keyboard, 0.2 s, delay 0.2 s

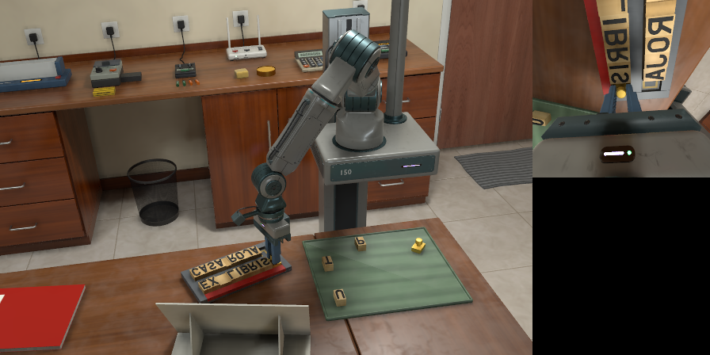R -28 890 1176, 1 100 0, -48 1 88, 17. Base. Camera 928, -3 49 87, 100 5 0

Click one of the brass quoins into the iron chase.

> f4 x7
